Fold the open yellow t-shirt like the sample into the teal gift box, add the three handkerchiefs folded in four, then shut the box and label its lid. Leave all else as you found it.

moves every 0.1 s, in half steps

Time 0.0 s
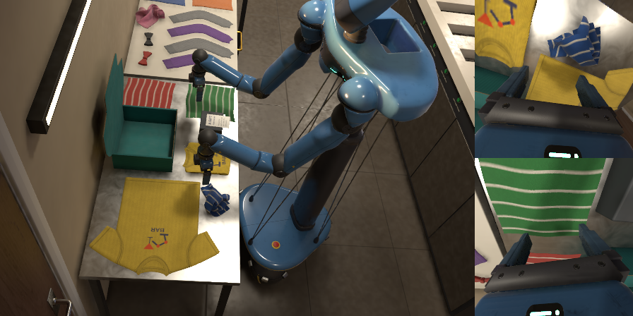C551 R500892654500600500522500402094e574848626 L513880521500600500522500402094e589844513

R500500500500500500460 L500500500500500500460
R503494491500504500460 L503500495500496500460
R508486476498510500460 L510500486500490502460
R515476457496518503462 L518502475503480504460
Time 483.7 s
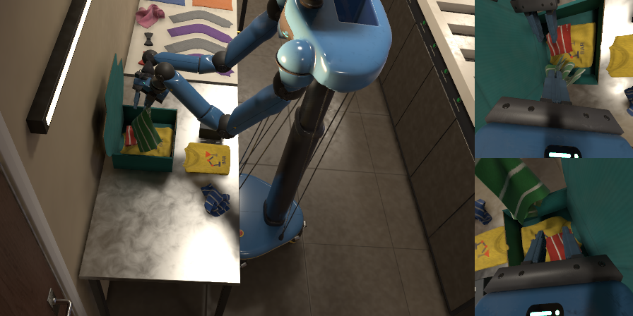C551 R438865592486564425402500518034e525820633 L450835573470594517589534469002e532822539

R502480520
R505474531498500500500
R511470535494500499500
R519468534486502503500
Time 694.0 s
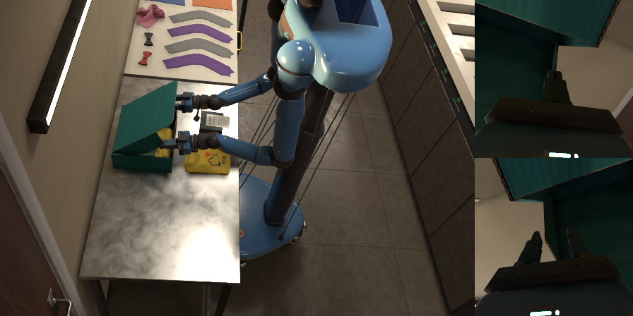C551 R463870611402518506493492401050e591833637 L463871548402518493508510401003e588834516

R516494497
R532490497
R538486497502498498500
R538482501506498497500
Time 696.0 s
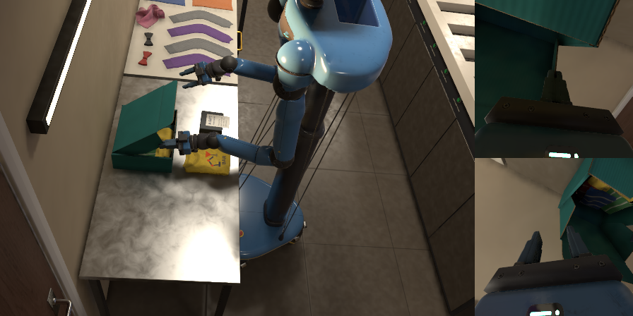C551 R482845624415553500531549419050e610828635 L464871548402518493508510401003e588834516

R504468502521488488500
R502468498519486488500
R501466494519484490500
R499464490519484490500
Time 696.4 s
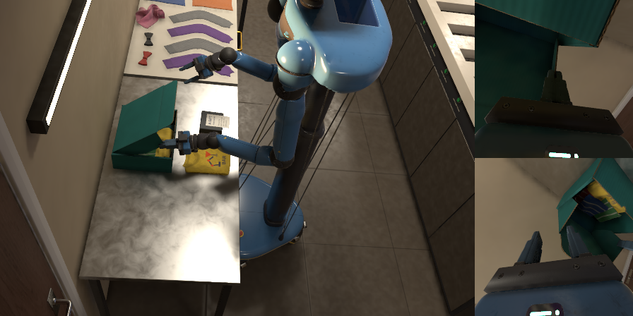C551 R483838623420560499544558431050e605830634 L464871548402518493508510401003e588834516

R499464486519486488500
R499466484519486488500
R500468482517484487500
R498470478517484487500
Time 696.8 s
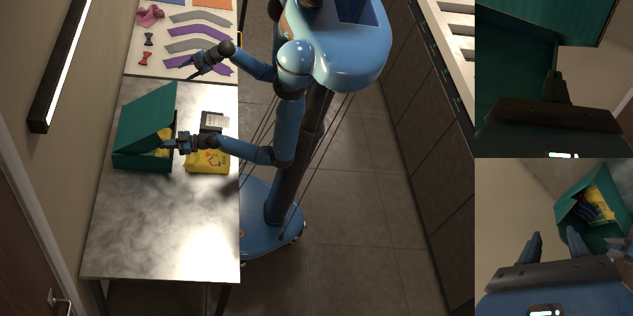C551 R483830620426568499557562446050e594833634 L464871548402518494508510401003e588834516

R498470476519484488500
R498474474519484488500
R495478469517484489500
R489480463515482489500
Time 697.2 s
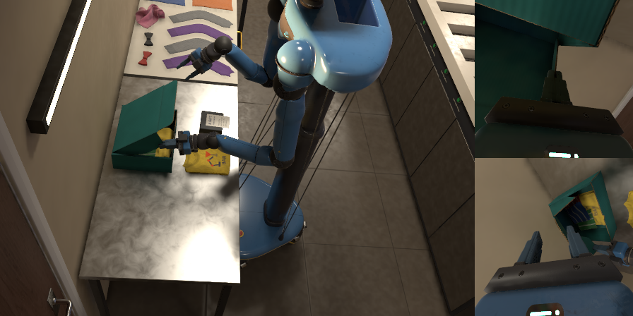C551 R482825613432574500568563462050e580835632 L464871548402518494508510401003e588834516

R486480457515480489500
R480482448515480489500
R477484444517480489500
R476488446517482489500
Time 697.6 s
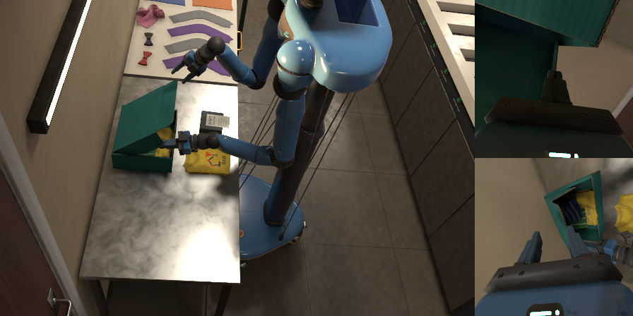C551 R477821602438579500577561481050e565834625 L464871548402518493508510401003e588834516

R474494448513484491500
R474500452511484491500
R472508455507488491500
R467516457505492490500
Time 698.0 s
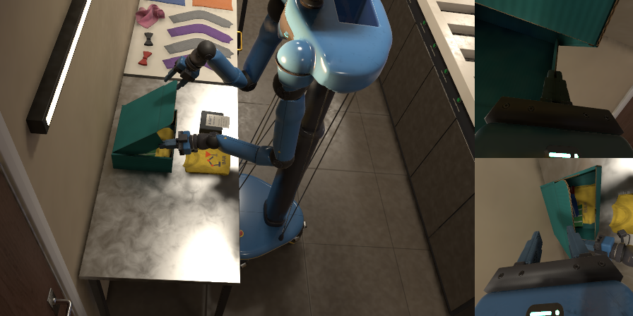C551 R471822591444583500583556494050e554831618 L464871548402518494508510401003e588834516

R463526457503494490500
R463532461503494490500
R468530469503494492500
R478522478502496496500
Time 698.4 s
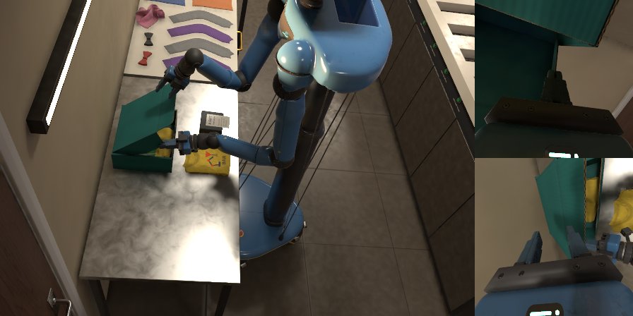C551 R464829583450587501587550499050e547828614 L464871548402518494508510401003e588834516

R489510489
R498502496
R500500500
hold
hold
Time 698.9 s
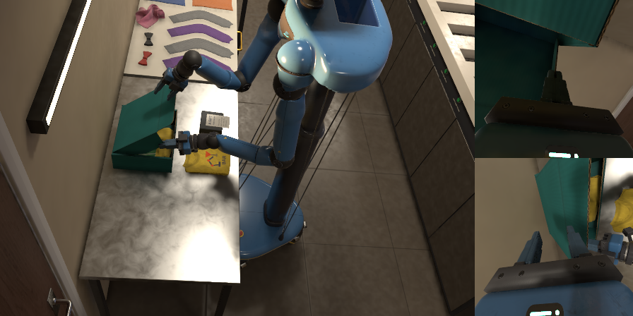C551 R463830582450587501587550499050e547828613 L464871548402518494508510401003e588834516

hold
R504502500 L500500500502500500490
R508508501500500498500
R510512499
R512514499500500496500
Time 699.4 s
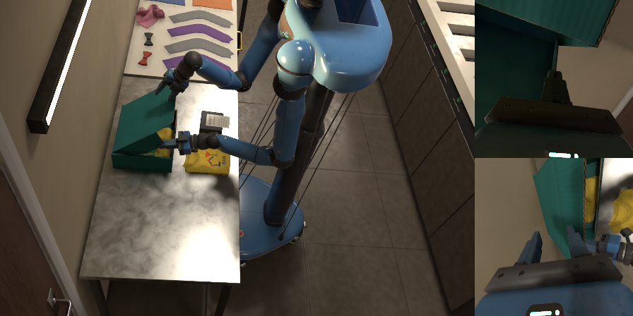C551 R464831582451587501587549499050e548829614 L464871548402518494508511401002e588834516

R512516499
R512518501498500498500
R512520501498500496500
R510522501
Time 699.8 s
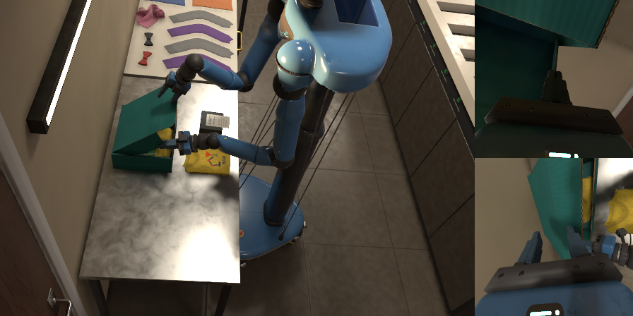C551 R467835582453588500588547499049e550830615 L464871548402517494508511401002e588834516

R508524501500500496500
R508526501
R504528500
R502530500
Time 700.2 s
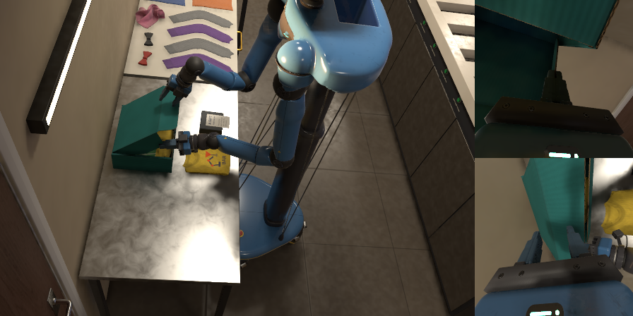C551 R468839582454589500589546499050e553830616 L464871548402517494508511401002e588834516

R498528500
R496528502
R494526501
R492526501
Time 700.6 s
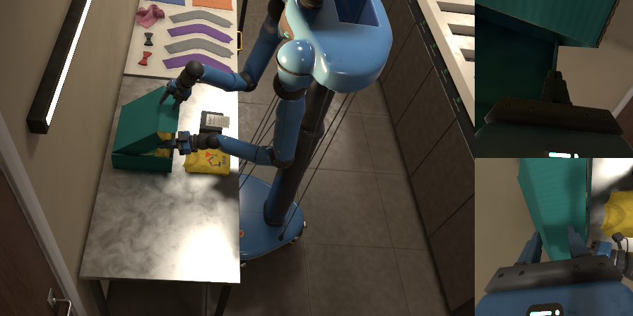C551 R468844582455589500589545499050e554831618 L463871548402518494508511401002e587834516

R488524501500500498500
R484522501
R482520500500500496500
R482518500501500494500
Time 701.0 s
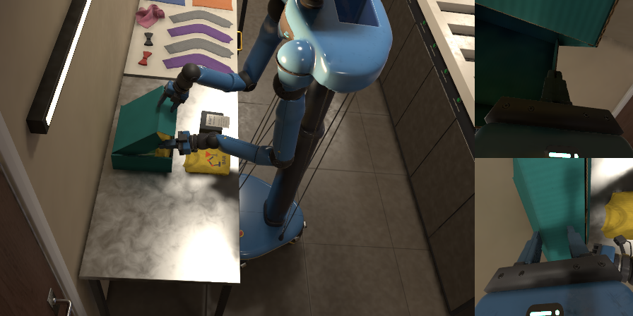C551 R466848582458591500591542499051e553831617 L463871548402518493509510401002e587834516

R482518500501500492500
R480516500501500490500
R480518500499500486500
R482520500499500484500
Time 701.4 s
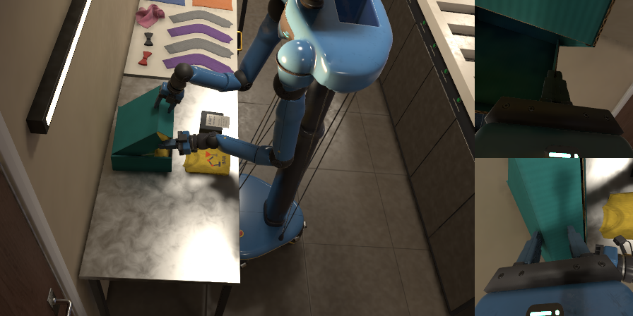C551 R463850582465594500594535500052e547829616 L463871547402518492510510401003e587834516

R484520501499502486500
R486518501499502490500
hold
hold
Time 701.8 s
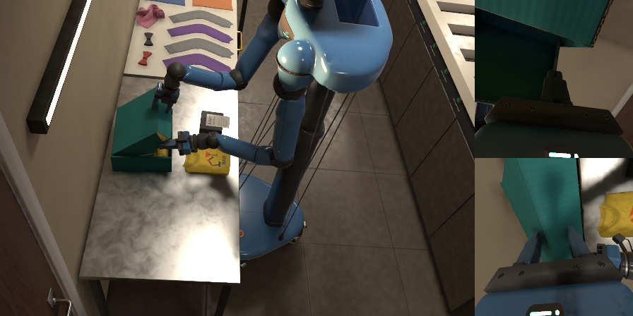C551 R461852582472596500596528499053e543827614 L463871547402518492510510401003e587834516

hold
hold
hold
R496512502
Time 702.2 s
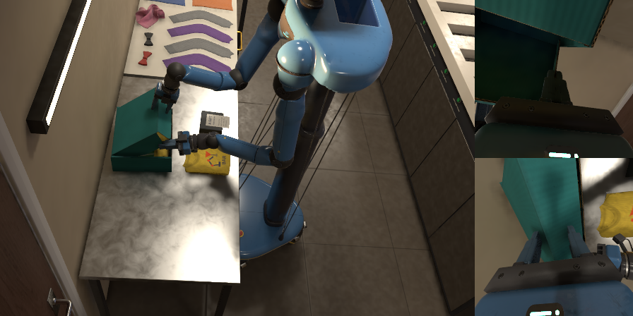C551 R461852582472596500596528499052e543827614 L463871547402518492510510401003e587834516

R494512501500498500500
R492512501500496500500
R490512501500496500500
R488510501500496502500
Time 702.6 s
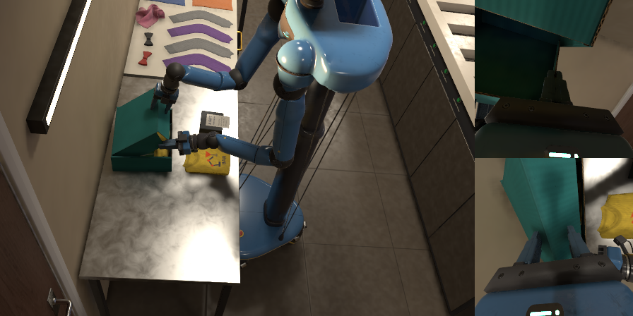C551 R460852582471596500596529502052e543827614 L463871548402518492510510401003e587834516

R488510501500496502500
R488510501 L502498502
R490508501500498500500
R494506501500498502500
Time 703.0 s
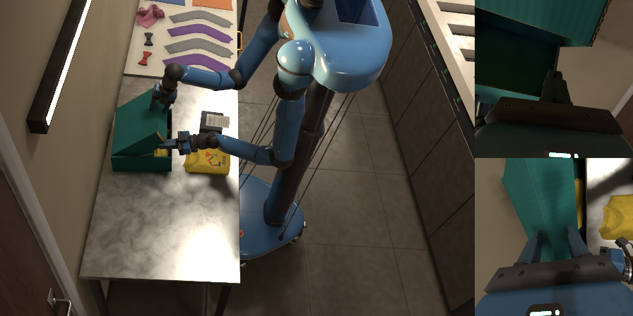C551 R458853582471596499596529504051e542827614 L463871548402518492510510401003e587834516

hold
hold
R496504504500500502491
hold
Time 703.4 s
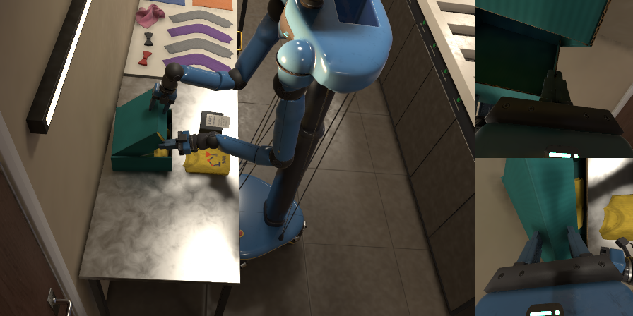C551 R458853582470595498595530505051e542827615 L463871548402518492509510401003e587834516

hold
R498504502502502500500
R500504502
hold
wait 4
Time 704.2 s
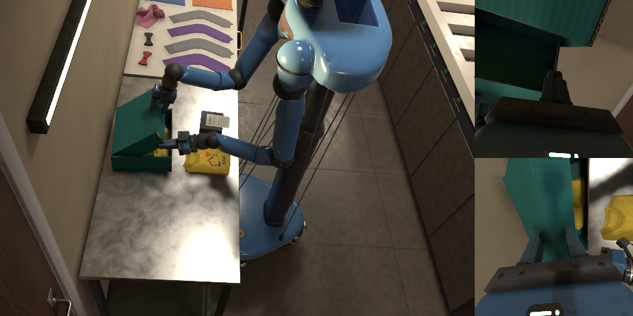C551 R458853582470595499595530505044e542827615 L463871548402518492509510401003e587834516

R502506502 L502500502502502502500
R506508502500502502500 L504502502502502504500
R510510501499504506500 L504506502503502506500
R512512501499504506500 L504508500503504506500
